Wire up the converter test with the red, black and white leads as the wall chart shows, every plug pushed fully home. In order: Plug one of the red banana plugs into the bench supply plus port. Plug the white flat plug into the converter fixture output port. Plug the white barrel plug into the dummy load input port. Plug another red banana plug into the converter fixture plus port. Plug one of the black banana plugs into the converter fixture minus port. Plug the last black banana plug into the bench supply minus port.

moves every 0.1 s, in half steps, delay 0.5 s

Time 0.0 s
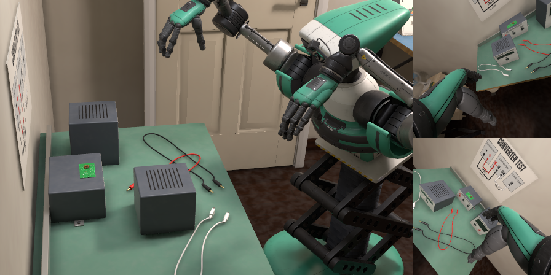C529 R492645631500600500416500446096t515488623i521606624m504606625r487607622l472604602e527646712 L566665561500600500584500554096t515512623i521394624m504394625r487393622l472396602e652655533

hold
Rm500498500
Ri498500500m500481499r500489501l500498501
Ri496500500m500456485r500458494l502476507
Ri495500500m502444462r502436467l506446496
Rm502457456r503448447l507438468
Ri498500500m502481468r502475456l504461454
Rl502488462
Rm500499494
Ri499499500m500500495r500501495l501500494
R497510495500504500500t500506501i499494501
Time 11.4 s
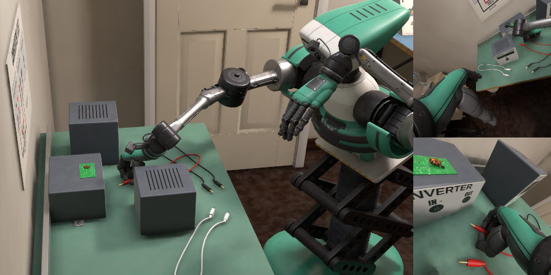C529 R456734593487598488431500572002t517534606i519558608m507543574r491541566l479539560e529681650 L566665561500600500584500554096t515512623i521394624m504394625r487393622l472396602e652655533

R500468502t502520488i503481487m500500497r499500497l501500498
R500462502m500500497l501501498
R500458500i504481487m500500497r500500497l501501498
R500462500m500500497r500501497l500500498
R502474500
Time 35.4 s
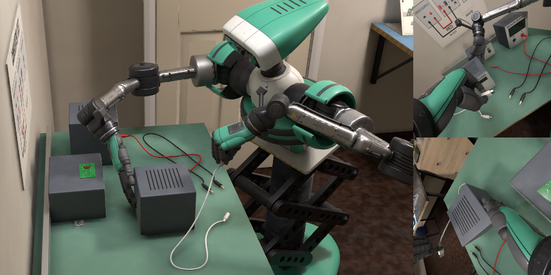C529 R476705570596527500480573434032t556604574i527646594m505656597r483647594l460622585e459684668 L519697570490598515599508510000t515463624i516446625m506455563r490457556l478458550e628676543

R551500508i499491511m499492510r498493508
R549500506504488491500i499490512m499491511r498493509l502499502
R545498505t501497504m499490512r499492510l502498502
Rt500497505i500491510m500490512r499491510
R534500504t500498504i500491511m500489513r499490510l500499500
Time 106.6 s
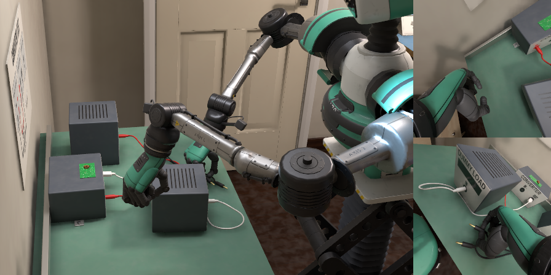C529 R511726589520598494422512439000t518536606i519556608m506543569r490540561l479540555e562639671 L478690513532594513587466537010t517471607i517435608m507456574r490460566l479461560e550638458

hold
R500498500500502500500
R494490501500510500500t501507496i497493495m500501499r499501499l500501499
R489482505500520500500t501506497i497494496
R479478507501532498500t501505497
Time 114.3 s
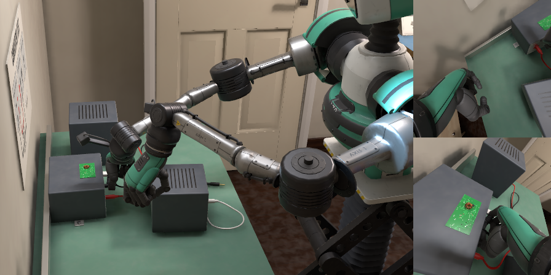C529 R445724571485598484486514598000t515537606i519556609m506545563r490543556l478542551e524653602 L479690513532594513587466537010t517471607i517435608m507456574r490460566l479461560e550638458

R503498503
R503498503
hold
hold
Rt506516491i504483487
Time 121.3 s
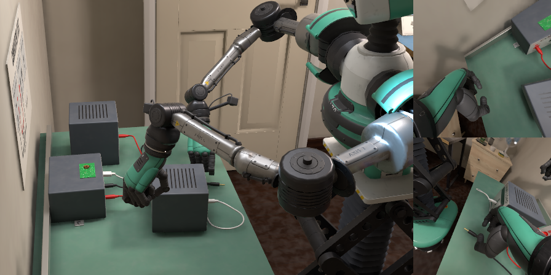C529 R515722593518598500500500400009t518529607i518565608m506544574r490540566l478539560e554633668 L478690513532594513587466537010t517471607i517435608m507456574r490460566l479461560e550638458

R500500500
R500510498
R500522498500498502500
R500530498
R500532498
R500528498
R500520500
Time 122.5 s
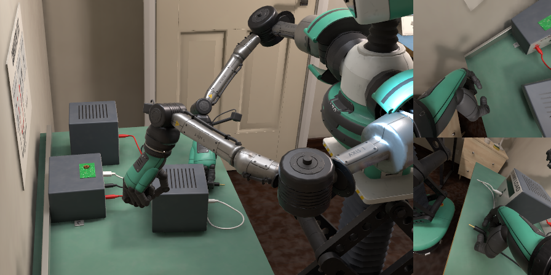C529 R515733593517599499494500400009t518529607i518565608m506544574r490540566l478539560e553637667 L478690513532594513587466537010t517471607i517435608m507456574r490460566l479461560e550638458

hold
hold
R502500501
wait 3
Rt500504500i501495500
hold
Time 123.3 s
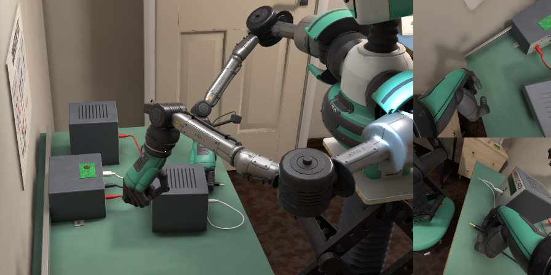C529 R515734593517599499494500400009t518529607i518565608m506544574r490540566l478539560e552637666 L478690513532594513587466537010t517471607i517435608m507456574r490460566l479461560e550638458

Ri501495500
Rt500502500i500495500
Rt500502500i500495500
Rt500502500i500495500
Rt500500499i500499499
Rt501506495i502493495m500500499r500500499l500500499
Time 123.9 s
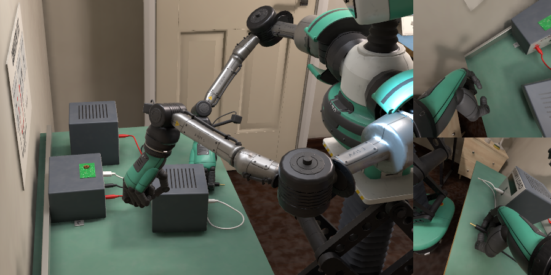C529 R515734593517599499494500400005t518532607i518561608m506544574r490540566l478539560e552637666 L478690513532594513587466537010t517471607i517435608m507456574r490460566l479461560e550638458

Rt501515491i503486490m500500497r500500497l501500497
Rt502520487i504481486
R500494500t502519489i503482488m500500497r500500497
R500488500t503520489i504481488m500500497r500500497l501500498
R500480500i504481487m500500497l501500498
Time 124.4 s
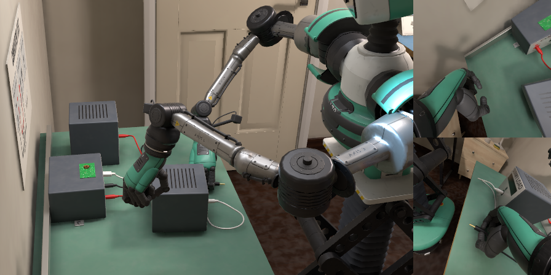C529 R515734593517599499494500400001t518534607i518557608m506544574r490540566l478539560e552637666 L478690513532594513587466537010t517471607i517435608m507456574r490460566l479461560e550638458

R502474500m500500497r500500497l500500498
R501468498t503519488m500500497r500500497l500500498
R500460498
R500460500m500500497r500501497l500501498
R500468500
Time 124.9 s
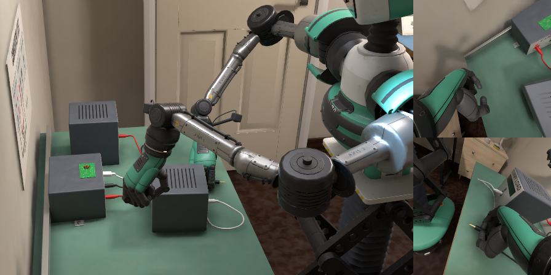C529 R515732593516599499494500400000t518536605i519555608m507544570r490540562l479539556e552636666 L478690513532594513587466537010t517471607i517435608m507456574r490460566l479461560e550638458

R500480500
R500490500m500501498r500501499l500501498
hold
hold
R500500500r499502499
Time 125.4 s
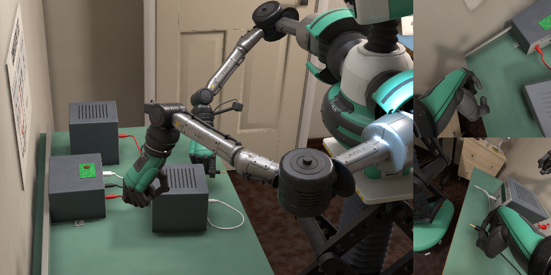C529 R516723593516599499494500400000t518536606i519555608m507544565r490540558l479540553e556633669 L478690513532594513587466537010t517471607i517435608m507456574r490460566l479461560e550638458

R499496502500494500500t502516491i504484489
R498490509500484500500t502513493i503486491
R495484514500472500500t502511494i503487492
R495482520500462500500t501510495i502489493
R492480527500454500500t501509495
R490484533500450500500t501508496i502490494
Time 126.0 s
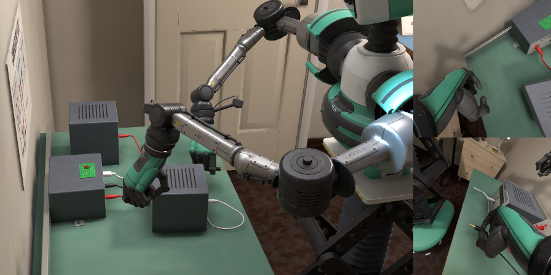C529 R516721593516599499494500400000t518536606i519555608m507545563r490542556l478541551e557633670 L478690513532594513587466537010t517471607i517435608m507456574r490460566l479461560e550638458

R489488538500448500500
R490492542500448500500
R486492545500448500500t502508496i495493495
R484494545500446500500t503508496e472494480
R482496544500446500500e469494477
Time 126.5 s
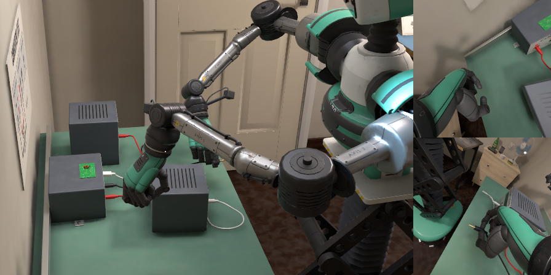C529 R514718598516599503522499403000t518536606i522555608m507545563r490543556l478541551e554632668 L478690513532594513587466537010t517471607i517435608m507456574r490460566l479461560e550638458

R477496541500446500500
R472496538502448501500i501493496
R467496533502448501500
R463496532500448500500
R460496530500446500500
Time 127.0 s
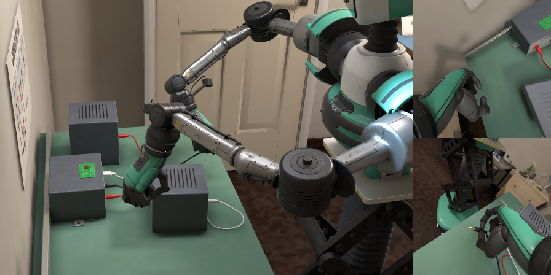C529 R511715609512599509566499424000t517535606i520554608m507545563r490543556l478541551e547632663 L478690513532594513587466537010t517471607i517435608m507456574r490460566l479461560e550638458

R460496530502446501500
R462496530502448501500
R463496532502448500500
R463498532502446500500
R462500530500446502500e485490481
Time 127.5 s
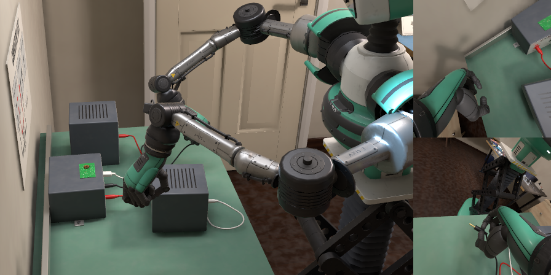C529 R503714619506599512593499464000t519535606i519555608m507545563r490543556l478541551e539632656 L478690513532594513587466537010t517471607i517435608m507456574r490460566l479461560e550638458

R462500530500446502500
R461498524500448502500
R458500513499448504500
R454500499499446504500
R453500493499446504500
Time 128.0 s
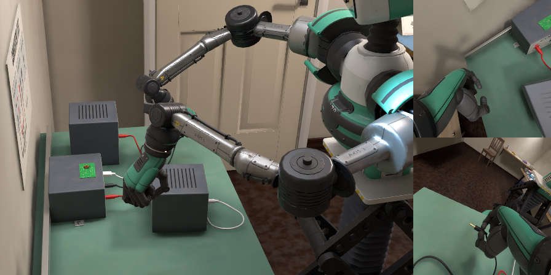C529 R492713628499599513599499513000t519535606i519555608m507545563r490543556l478541551e533632649 L478690513532594513587466537010t517471607i517435608m507456574r490460566l479461560e550638458

R452500491499448504500
R452500491499448504500
R454502491497448505500
R454504491497448505500
R456508490497448505500
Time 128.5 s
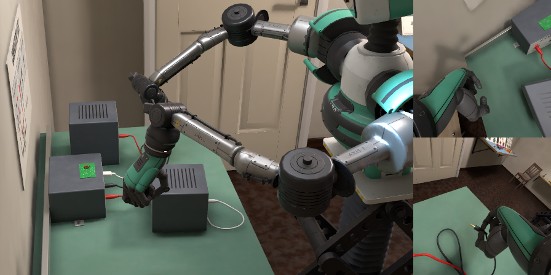C529 R480714632492599510581501559000t519535606i519555608m507545563r490543556l478541551e531630646 L478690513532594513587466537010t517471607i517435608m507456574r490460566l479461560e550638458

R456516490499446504500
R463526493499452504500e500500498
R474538494497460505500e497504497
R483538496497468505500e500510502
R489532499499478502500
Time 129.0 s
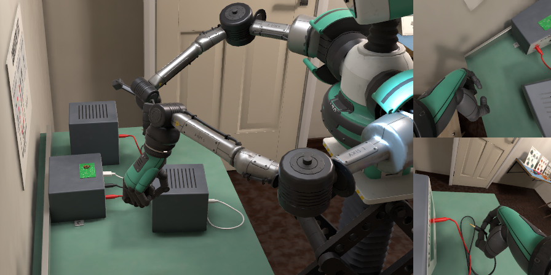C529 R467714630486599502544504590000t519535606i519555608m507545563r490543556l478541551e529629643 L478690513532594513587466537010t517471607i517435608m507456574r490460566l479461560e550638458

R496522501500488502500
hold
hold
R500498500498500500500
hold
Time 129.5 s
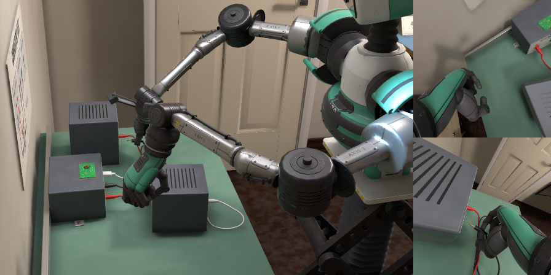C529 R459722628484598494504507600000t519535606i519555608m507545563r490543556l478541551e529630642 L478690513532594513587466537010t517471607i517435608m507456574r490460566l479461560e550638458

hold
R494498501500492502500t500507497i502492495
R488498501500484502500
R486498501499482502500t500509495i502491495
R486498503499482502500
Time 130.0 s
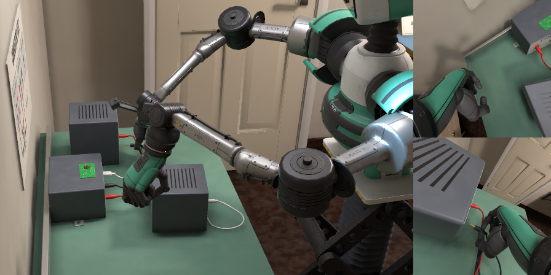C529 R458725628483598493498507600000t519535606i519555608m507545563r490543556l478541551e529631643 L478690513532594513587466537010t517471607i517435608m507456574r490460566l479461560e550638458

R488498503499482502500e510508514
R488498503499484502500e510512514
R490500502
R489500499500498502500
R489498497
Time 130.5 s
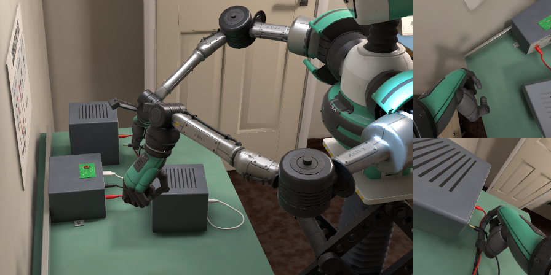C529 R456724628483598491489507599000t518535606i520554608m507545563r490543556l478541551e529631644 L478690513532594513587466537010t517471607i517435608m507456574r490460566l479461560e550638458

R489500497500504500500
R489498497
R488498495500504500500
R488498495
hold
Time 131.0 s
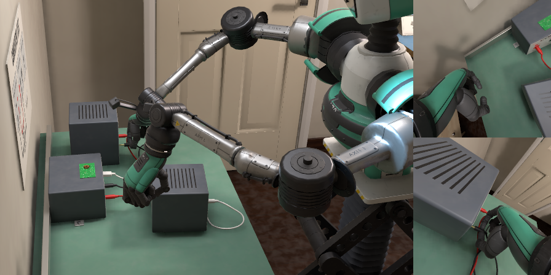C529 R453724628482598489478508597000t518535606i520554608m507545563r490543556l478541551e531632645 L479690513532594513587466537010t517471607i517435608m507456574r490460566l479461560e550638458

hold
hold
R499498496498498500500
R506498499
R513494501502498501500
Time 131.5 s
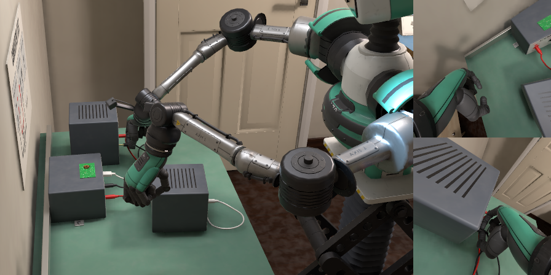C529 R452724628482598490482507598000t515535606i520554608m507545563r490543556l478541551e529633643 L479690514532594513587466537010t517471607i517435608m507456574r490460566l479461560e550638458

R517490502509500502500
R515484501513504503500
R509480496517510502500
R507480494517510502500
R503484497513508503500
